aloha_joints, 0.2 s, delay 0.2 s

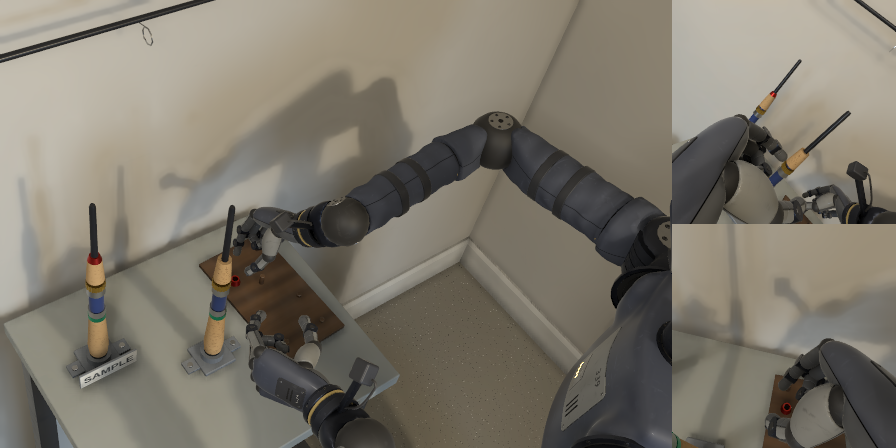R joints 84 28 -93 91 42 -72 119, 665 -80 137, 26 35 -90, 80 -61 -1, 16, tips 15 25 124, 15 69 126, 6 43 74, -10 40 66, -22 39 59. L joints 23 33 -12 133 37 -61 94, 530 114 309, 37 -89 -25, -92 -38 0, 27, tips 15 -17 124, 15 -76 125, 6 -44 74, -10 -41 66, -22 -39 60. Torso joints 594. Camera 365 773 1303, 13 -65 -75, -90 -39 18
[0.404, 0.575, -0.208, 2.321, 0.654, -1.060, 1.647, 0.29, 0.015, -0.017, 0.124, 0.015, -0.076, 0.125, 0.006, -0.044, 0.074, -0.010, -0.041, 0.066, -0.022, -0.039, 0.060, 1.464, 0.491, -1.628, 1.591, 0.725, -1.259, 2.078, 0.17, 0.015, 0.025, 0.124, 0.015, 0.069, 0.126, 0.006, 0.043, 0.074, -0.010, 0.040, 0.066, -0.022, 0.039, 0.059, 0.594]

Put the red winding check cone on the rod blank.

[0.401, 0.575, -0.207, 2.321, 0.654, -1.058, 1.646, 0.28, 0.015, -0.017, 0.124, 0.014, -0.076, 0.125, 0.006, -0.044, 0.074, -0.010, -0.041, 0.066, -0.021, -0.039, 0.060, 1.346, 0.453, -1.659, 1.463, 0.620, -1.304, 2.210, 0.16, 0.015, 0.025, 0.124, 0.015, 0.069, 0.126, 0.006, 0.044, 0.074, -0.010, 0.040, 0.066, -0.021, 0.039, 0.059, 0.594]
